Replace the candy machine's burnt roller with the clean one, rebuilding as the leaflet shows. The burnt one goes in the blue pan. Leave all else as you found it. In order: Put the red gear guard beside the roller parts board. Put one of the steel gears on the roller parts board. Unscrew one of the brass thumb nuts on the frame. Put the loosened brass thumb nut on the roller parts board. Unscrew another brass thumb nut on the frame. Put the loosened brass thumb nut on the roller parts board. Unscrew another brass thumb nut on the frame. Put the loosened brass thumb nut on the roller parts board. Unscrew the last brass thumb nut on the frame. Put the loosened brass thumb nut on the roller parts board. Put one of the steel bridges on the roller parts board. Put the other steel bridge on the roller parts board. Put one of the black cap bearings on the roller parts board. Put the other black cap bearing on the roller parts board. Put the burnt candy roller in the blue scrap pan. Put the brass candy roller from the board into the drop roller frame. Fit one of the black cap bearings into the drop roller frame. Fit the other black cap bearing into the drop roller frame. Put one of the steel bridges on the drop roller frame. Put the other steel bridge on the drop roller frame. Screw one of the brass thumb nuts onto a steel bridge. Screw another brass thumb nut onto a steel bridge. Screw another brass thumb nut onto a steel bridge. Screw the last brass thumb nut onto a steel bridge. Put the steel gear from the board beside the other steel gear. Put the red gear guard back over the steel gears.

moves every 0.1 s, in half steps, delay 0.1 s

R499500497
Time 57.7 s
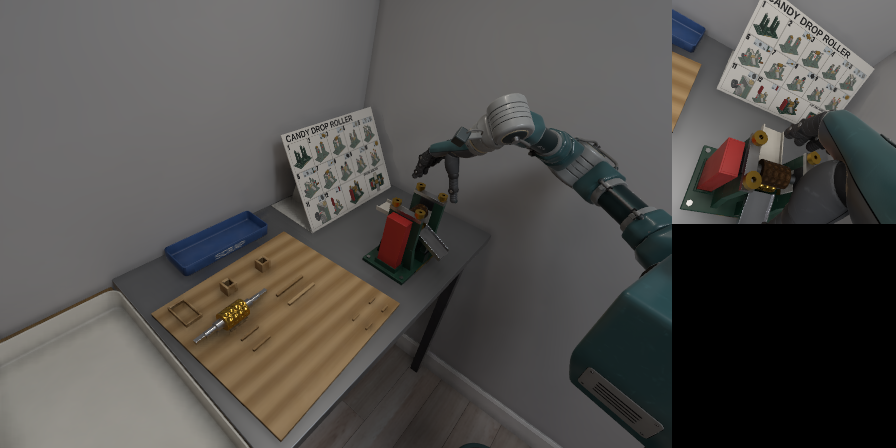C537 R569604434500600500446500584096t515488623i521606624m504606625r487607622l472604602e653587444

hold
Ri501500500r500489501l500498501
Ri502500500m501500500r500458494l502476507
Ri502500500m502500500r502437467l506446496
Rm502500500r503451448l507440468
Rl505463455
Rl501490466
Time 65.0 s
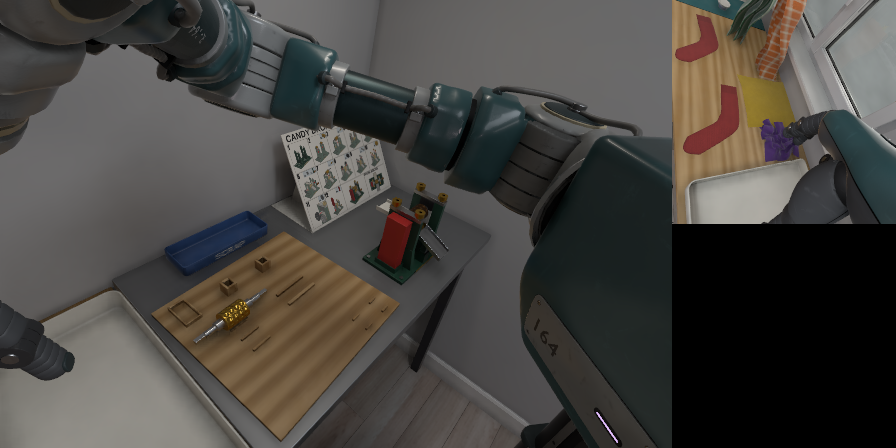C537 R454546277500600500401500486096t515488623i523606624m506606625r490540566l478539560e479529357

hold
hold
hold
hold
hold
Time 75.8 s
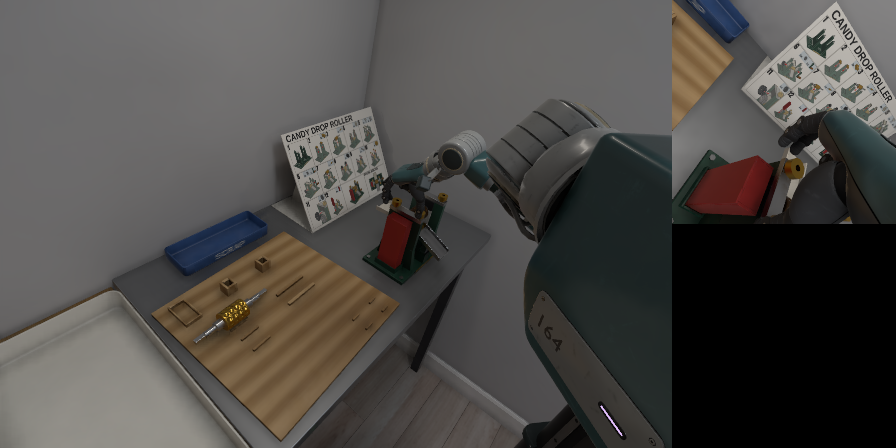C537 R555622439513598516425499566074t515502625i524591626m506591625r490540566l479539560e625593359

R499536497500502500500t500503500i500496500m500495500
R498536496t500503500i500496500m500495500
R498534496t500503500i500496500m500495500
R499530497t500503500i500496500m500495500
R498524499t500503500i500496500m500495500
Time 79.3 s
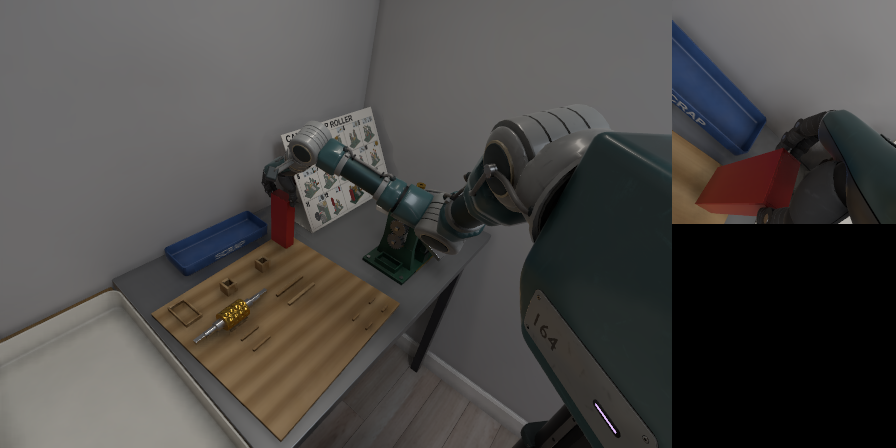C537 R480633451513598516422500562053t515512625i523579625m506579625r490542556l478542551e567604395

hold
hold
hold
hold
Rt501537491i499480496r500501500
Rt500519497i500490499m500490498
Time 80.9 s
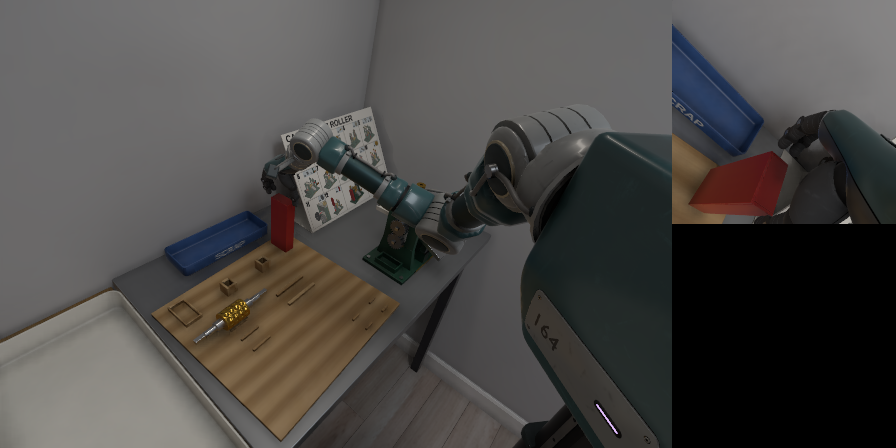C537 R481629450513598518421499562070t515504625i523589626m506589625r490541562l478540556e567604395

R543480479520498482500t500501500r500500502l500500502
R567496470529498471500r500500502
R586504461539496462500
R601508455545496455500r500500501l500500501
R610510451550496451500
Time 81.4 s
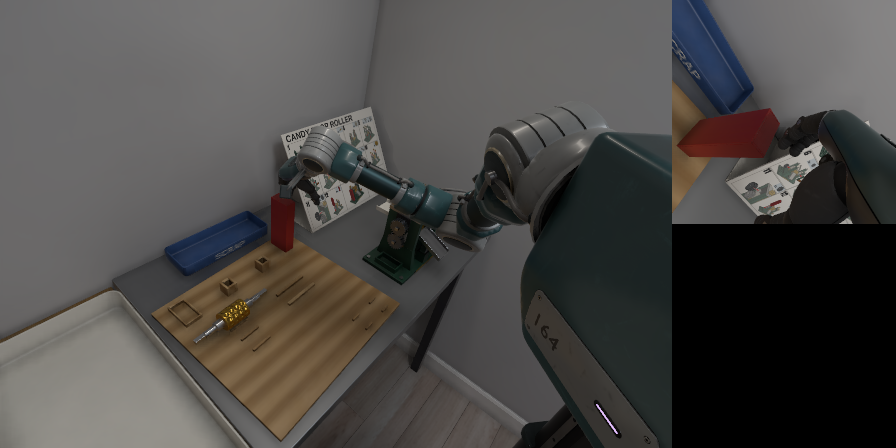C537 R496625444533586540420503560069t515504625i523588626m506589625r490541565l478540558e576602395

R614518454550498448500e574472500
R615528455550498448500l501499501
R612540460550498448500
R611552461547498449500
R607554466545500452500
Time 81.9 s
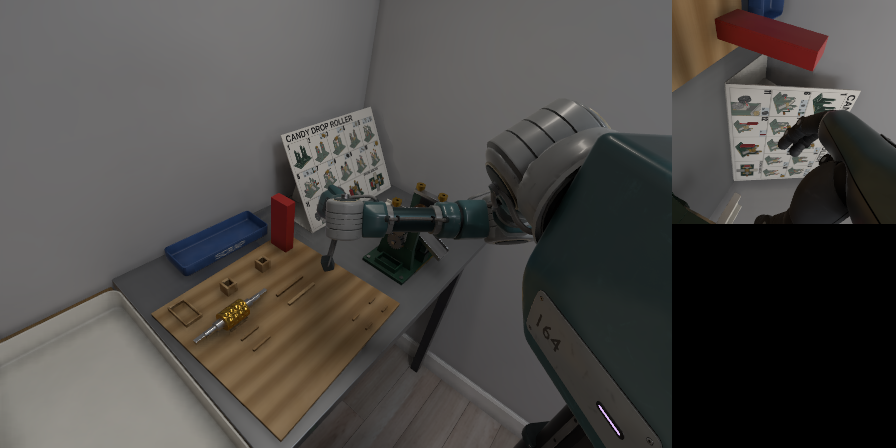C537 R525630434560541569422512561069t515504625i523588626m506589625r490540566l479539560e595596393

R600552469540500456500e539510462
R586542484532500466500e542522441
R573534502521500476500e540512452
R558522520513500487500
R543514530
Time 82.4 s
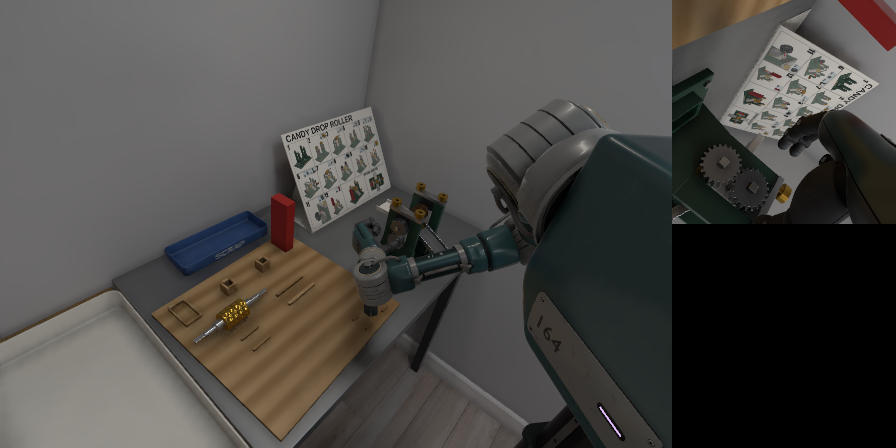C537 R548639431566501575426517565069t515504625i523588626m506589625r490540566l479539560e606597383

R524508526501502498500
R512502512
hold
R498498496
hold
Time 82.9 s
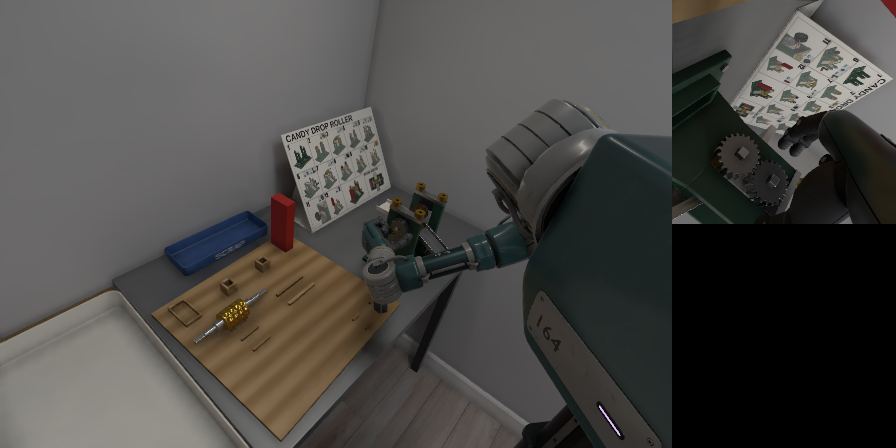C537 R553641435567500575427518566069t515505625i523588626m506589625r490540566l479539560e609595384

R500500500t500502500i500498500m500497500
R506500506500498500500t500504500i500496500m500495500
R512498514t500504500m500495500
R516498516t500504500i500496500m500495500
R513498513t500504500i500496500m500495500
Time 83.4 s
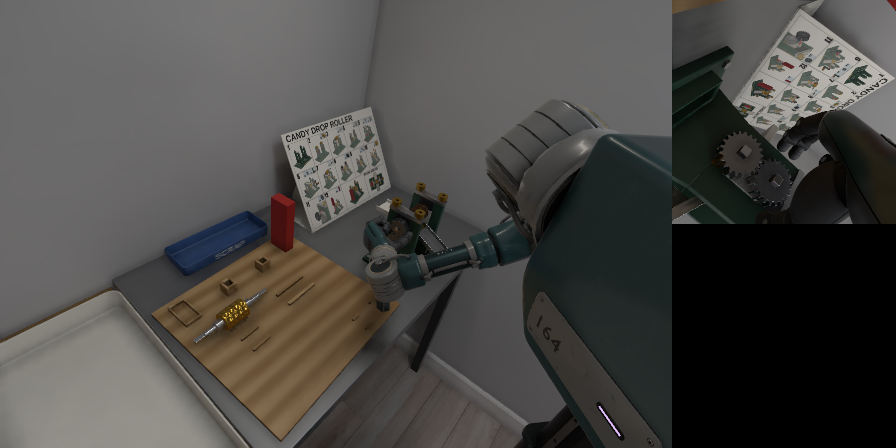C537 R555641438566500575426518565060t515509625i523584626m506583625r490540566l479539560e610593384

R506500506t500504500i500496500m500495500
Rt500504500i500495500m500495500
Rt500504500i500495500m500495500
Rt500504500i500495500m500495500
Rt500504500i500495500m501495500
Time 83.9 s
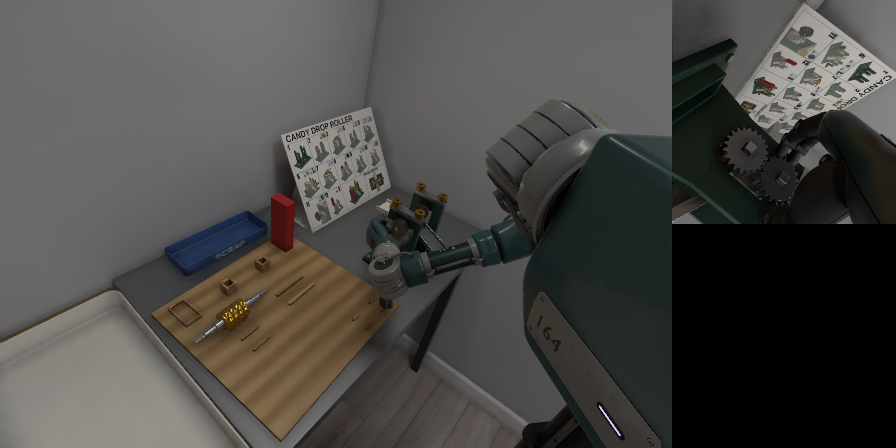C537 R555641439566500575426518565048t515514625i523577626m506576625r490540566l479539560e611592384

Rt500504500i501494500m501495500
Rt500504500i501495500m500495500
Rt500505500i500494500m500501500
Rt500511498i499495499m500495498r500500499l500500499
R501498498t502523495i498490497m500489496r500500497l500500497
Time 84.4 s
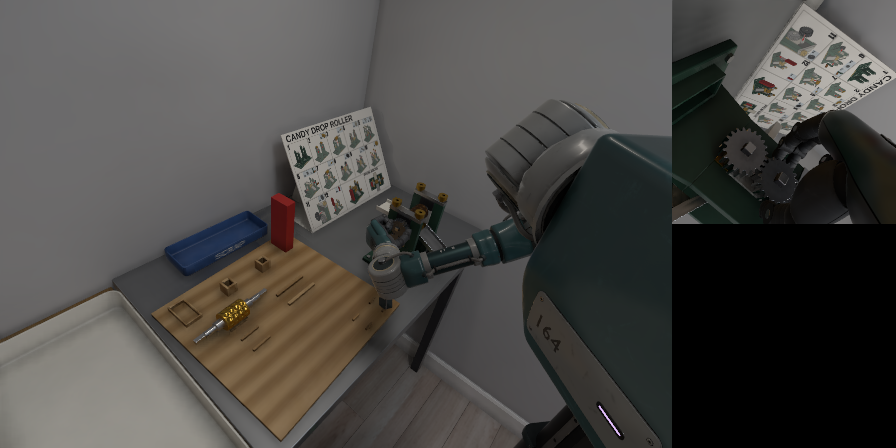C537 R555641439566500575426518565040t515518625i524572626m506573626r490540566l479539560e611592384

Rt503532490i498485495m499484494
R498498496t503530491i498484496r500500497l501500497
R488498486t503531491i498482496m499483495r500500497
R475500471l501501498
R465500461i498482495r500500497l500501498
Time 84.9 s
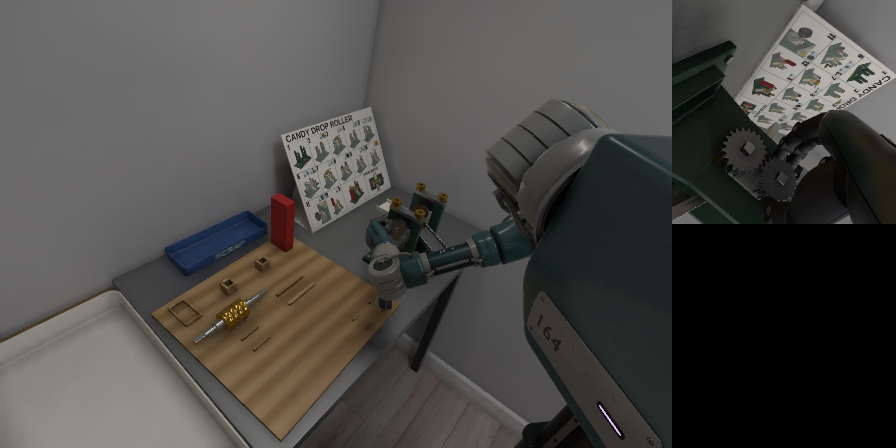C537 R554641437566500575426518565036t516520624i524571626m506571625r490540561l479539556e611592384

R461500456499500502500
R457500458489500510500t502532490i498483495m500484494r500501497l500500498
R456502465478500522500e488514493
R454506472464500537500l500501498e501504491
R456510481452502550500r499501498e514496488
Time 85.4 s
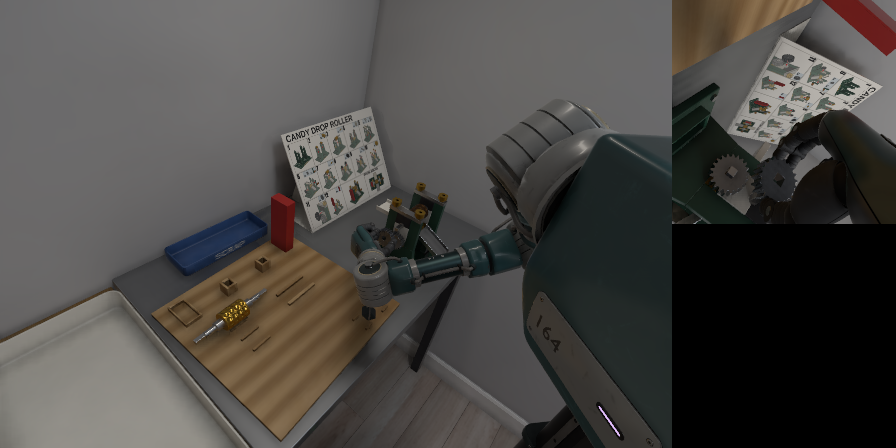C537 R544642428565514575424517563036t516519625i524571626m506570625r490541558l479540553e606598381

R454512484441502560500e525492485
R453514486433504565500e531488483
R452514488432504567500r500502499l500501499e530486485
R452516488432504567500e529482487
R453518489433504565500e526478495
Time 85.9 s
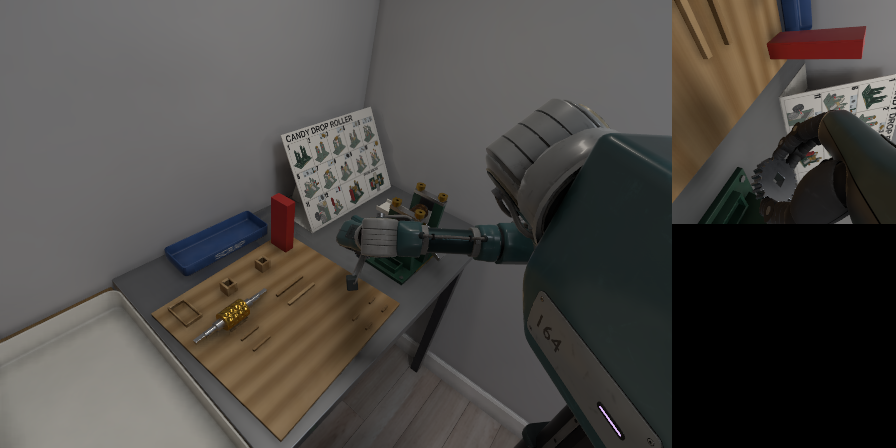C537 R530649423537583542419506559036t516519625i524571626m507570626r490543556l478542551e613596377

R457522491436506560500
R465532493445506549500
R475546495459504538500
R486564496475502522500
R495572497489502510500
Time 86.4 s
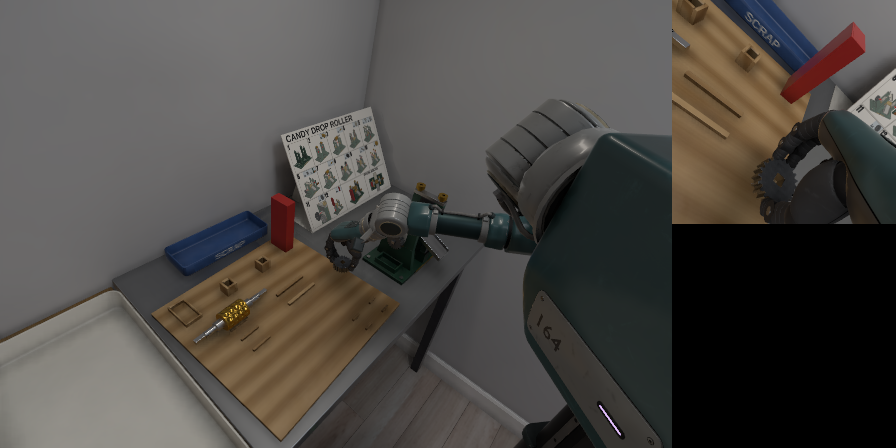C537 R521658421502600504421500561036t515519625i524571626m507570626r490543556l478542551e616593377

R498564496
R499544497500500500500
R499522497
hold
hold
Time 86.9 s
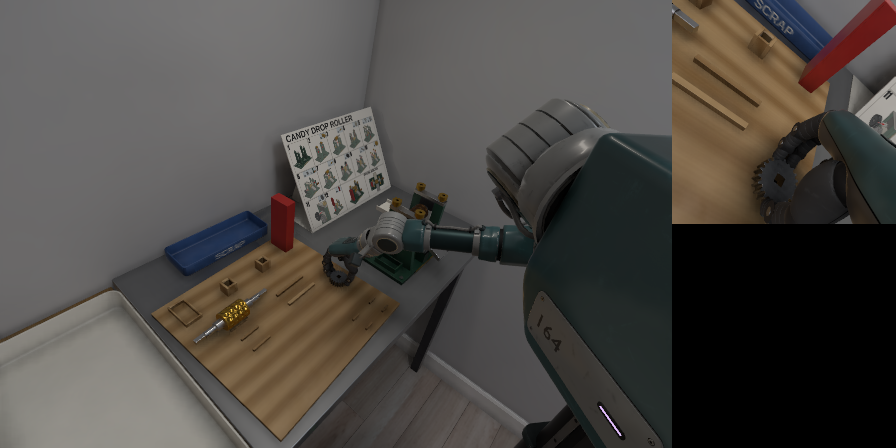C537 R521669420500600501421499561036t515519624i524570625m506570625r490543556l478542551e613597375

R500502500t502525494i499488497m499488496
R500500500t500509499i499496499m500496499
Rt500499500i500501500m500501500
Rt500499500i500501500m500501500
Rt500499500i500502500m500502500
R499496497t500499500i500502500m500502500
R499480497t500496500i500505500m500506500r500499501l500499501
R499458497t500494500i500507500m500508500r500499502
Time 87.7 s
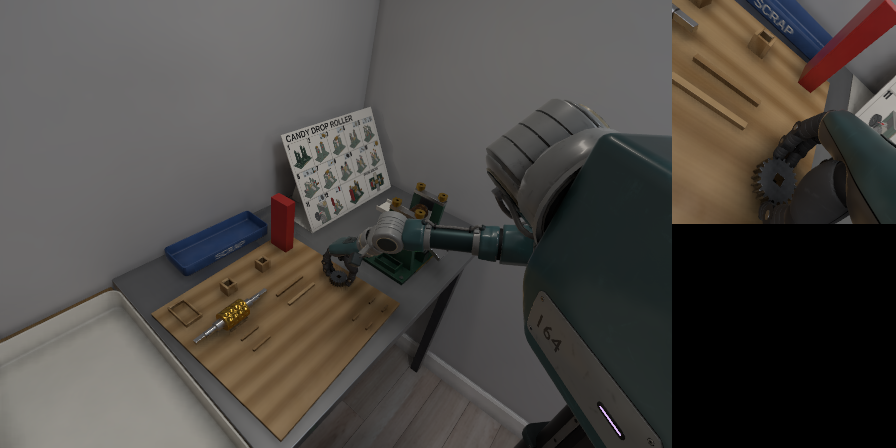C537 R521669421500600501421500561043t515516625i524574626m506573626r490543556l478542551e613597375

R504434500500506500500t500497500r500498506l501498505
R514418504500516500500r500499504l501499504
R530406508500532500500t500501500r500499506l501499506
R541400513500548500500r500499505
R550396518500558500500t500501500r500498503l500499503
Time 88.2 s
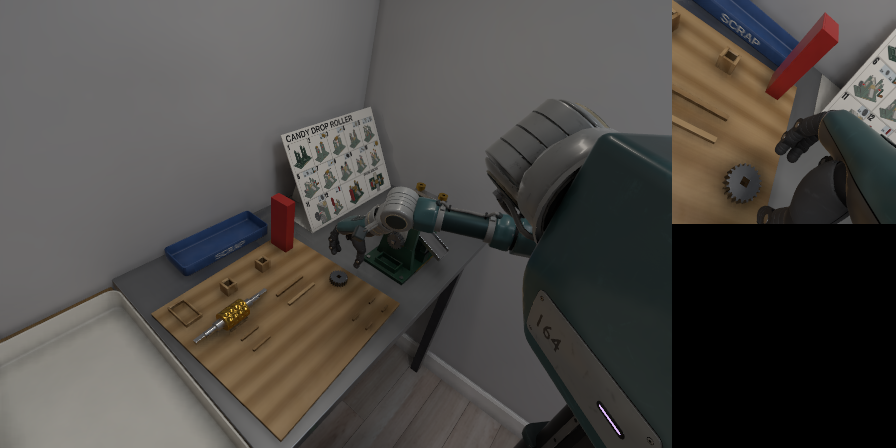C537 R525650422500600501431499573053t515512625i524580626m506581626r490541563l479540557e618594373

R552392519500562500500r500500502
R555392521500562500500r500500501l500500501e497504498
R558398523500564500500
R571420528499564497500
R585444534499564497500
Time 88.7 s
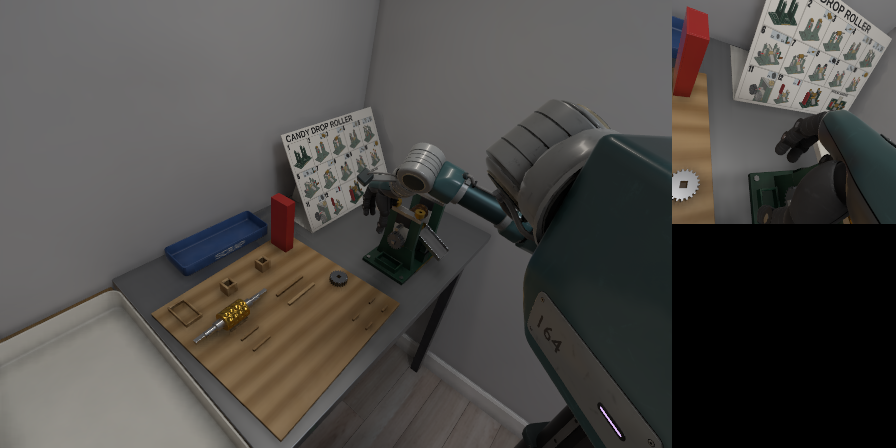C537 R539624428499600501478498598053t515513625i524580626m506581626r490540566l478539559e619595368

R597472537499562497500
R600490539500558500500e508500479
R592500534500550500500
R574506528501540498500
R545516518499526497500
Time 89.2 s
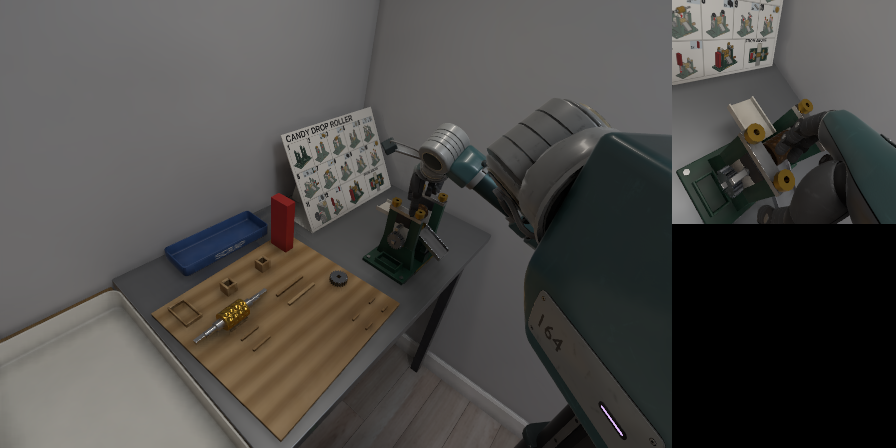C537 R564619437499600501529499596053t515513625i524580626m506581626r490540566l478539559e620597363

R521524508499514497500
R506518501
hold
R499500497
hold
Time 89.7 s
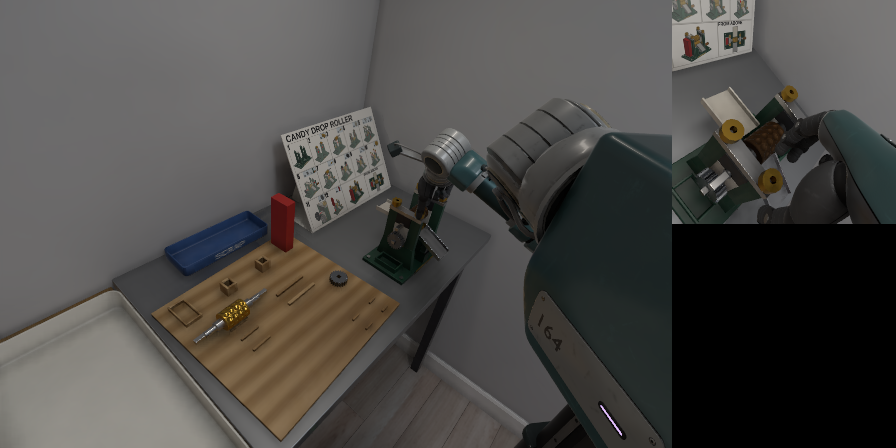C537 R567622439500600501535499594053t515513625i524580626m506581626r490540566l478539559e619598362

hold
R497508498t500505500i500495500m500494500
R497516498t500511500m500489500
R498522499t500506500i500495500m500494500
R499520497t500504500i500494500m500495500
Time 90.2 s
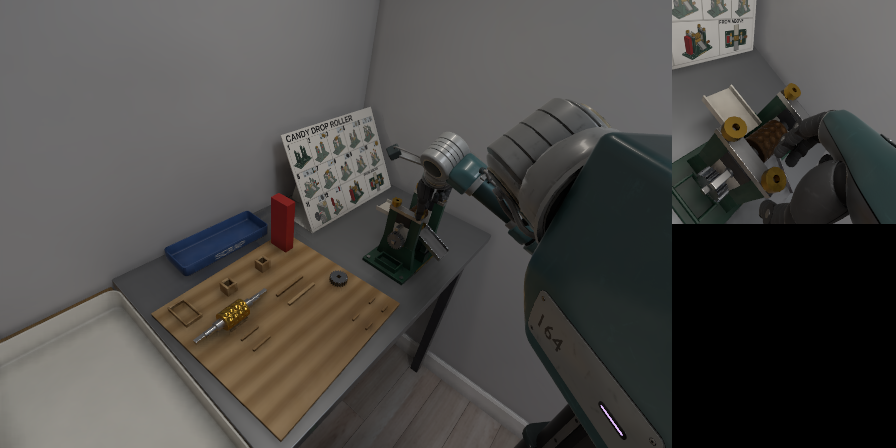C537 R567624439501600501535499594040t515520625i524576626m506573626r490540566l478539559e619598361

R499512497t500502499i500498499m500498499
Rt500513497i499494499m500493498r500500499l500500499
Rt500502500i500499500m500499500r500500501l501500500
Rt501510498i499493499m500495499r500500499l501500499
Rt500495501i500500501m500502501r500500501l500500501
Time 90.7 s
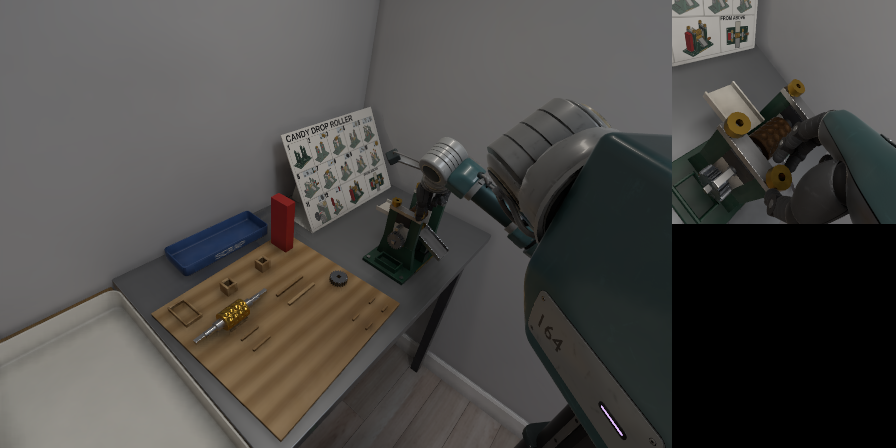C537 R567627439501600501535499594027t515527624i524570625m506568625r490540566l479539559e619599360

R496498491
R492498479
R476498481i500501500
R453498497e476512532
R444498497i500496499e472512539
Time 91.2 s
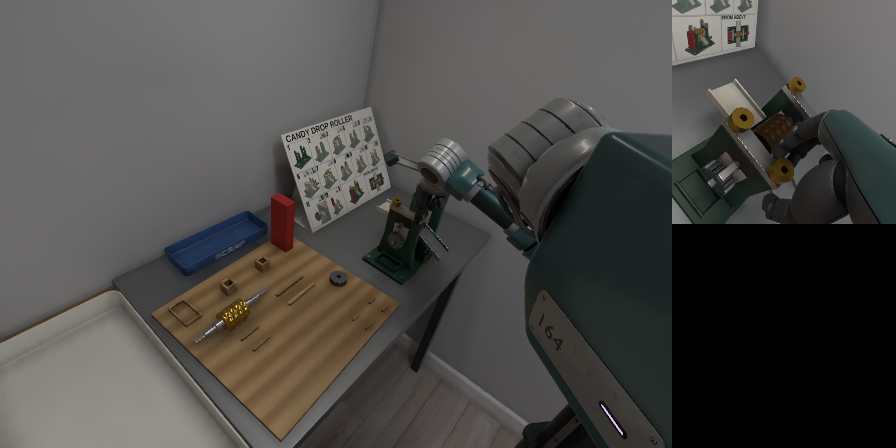C537 R566626437501600501535499594035t515524624i524573626m506574627r490540566l478539560e619599359

R451500476m501493498e481512517
R488500461m500492498e503504483
R532498466m500498499e526492460
R561498476i500501500e541480447
R577502476m499502501e545474441
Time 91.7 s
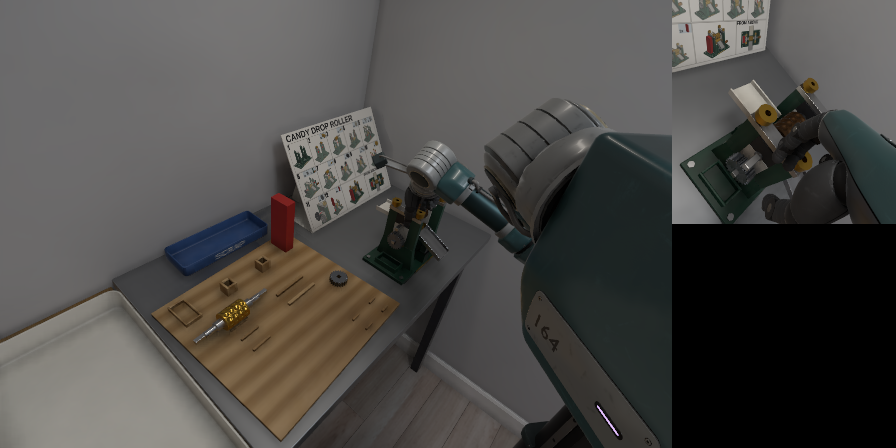C537 R561625431500600502533498594028t515523624i524569625m508563622r490540566l478539560e619600357

R574506493m498508503e537478454
R551506524m499507502e518486490
R511504539i500506501m499501500e496498526
R465500532e479510548
R436498518i500500501
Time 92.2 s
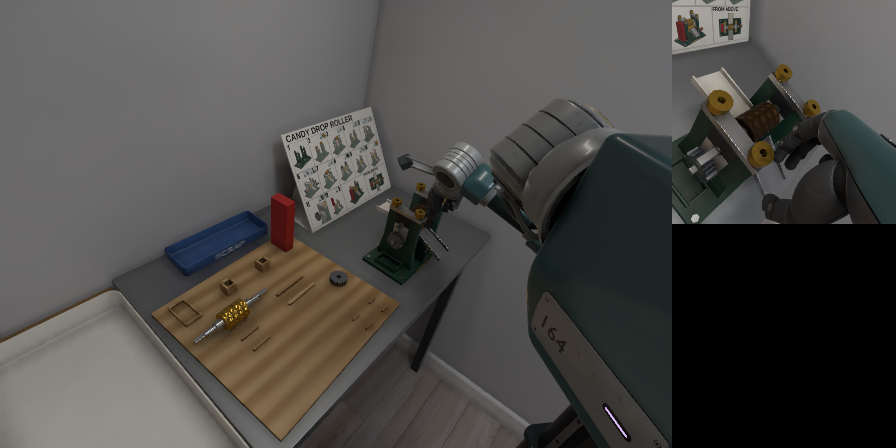C537 R572626434500600501535499594032t515523624i524570625m506571625r490540566l478539560e623596353

R425496516i500498500
R436498502i500494499
R454498475m501494499
R491498460m501494499
R534498467i500501500m500498500
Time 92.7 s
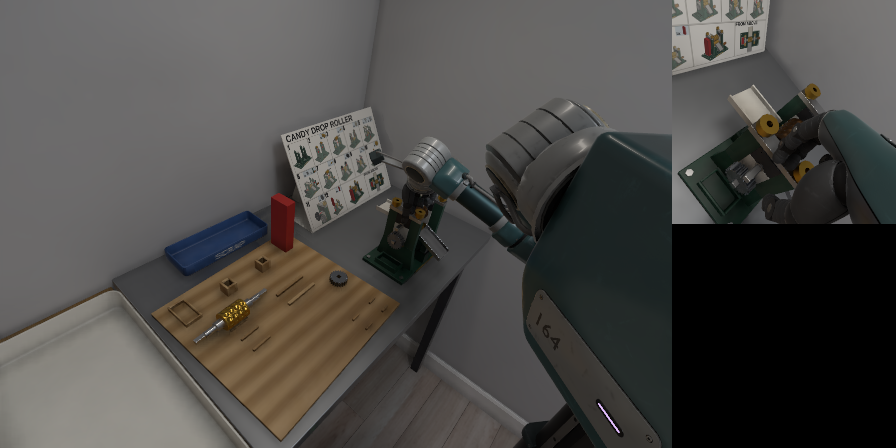C537 R558626435501600501535499594032t515523624i523569625m506570625r490540566l478539560e615601364

R561500476e542478448
R575502475m499501500e549472441
R573506490m499508502e539474454
R552506522m499507502
R511504539i500506501m499502500
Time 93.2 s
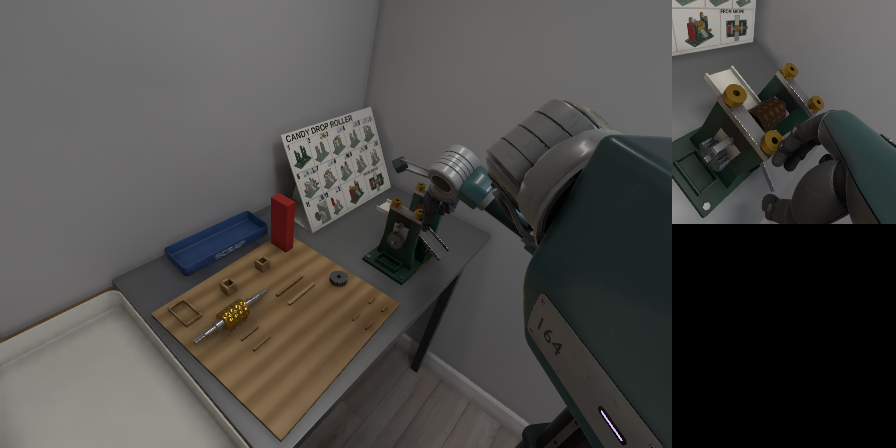C537 R571626429501600502534498594030t515523624i523567625m507570625r490540566l478539560e623597352

R465500532m500499500
R436498518i501500500m500499500
R426496515i501499500
R436498502i501494500
R451498476m501494498
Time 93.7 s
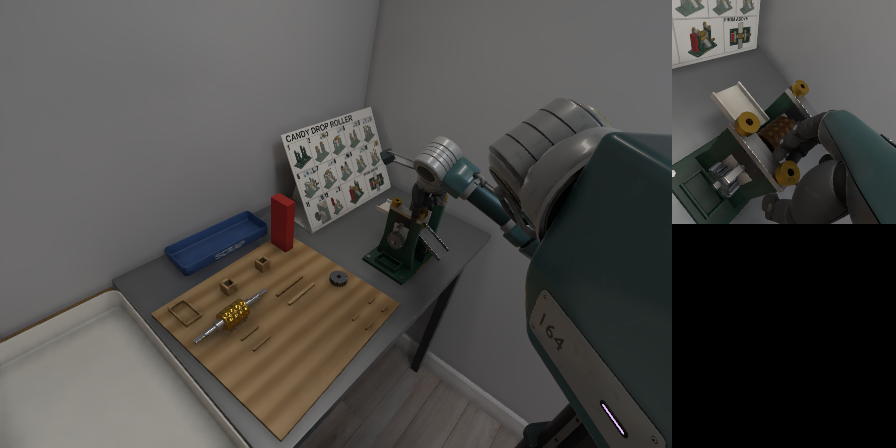C537 R562626438501600501535499594035t515523624i524571625m506576627r490540566l478539560e618599362

R491498460i500499500m501493498e507500483
R534498467m500498500e532486461
R561500476e544478449
R574504477m499502501e546476439
R572506492m499509503e536478452
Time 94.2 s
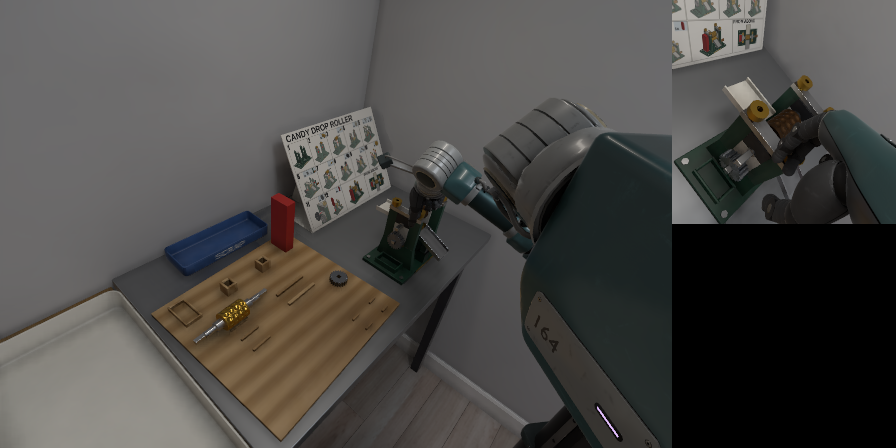C537 R564625430501600502534498594027t515523624i524569625m507562623r490540566l478539560e619599358

R552506522i499505501m499508502e520484486
R511504539i500508501m499501500
R466500531i500503500
R436498518
R426496515i500498500
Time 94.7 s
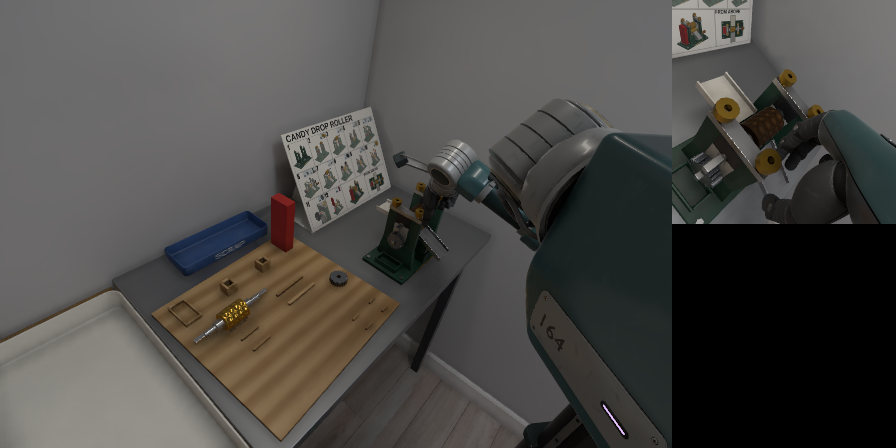C537 R568626436501600501535499594034t515523624i524575626m506571625r490540566l478539560e621597359

R436498502i500494500
R451498476m501494499
R491498460i500499500m501493498e506500485
R534498467m501498499e532486461
R561500476e543478447
